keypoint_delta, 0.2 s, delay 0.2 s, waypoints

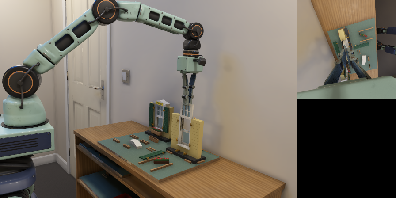R 169 198 1038, -1 100 0, -78 -1 -62, 6. Base. Camera 451, 1 18 98, 100 -3 0

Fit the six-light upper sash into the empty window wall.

R499514500499500497505500503 B500500500
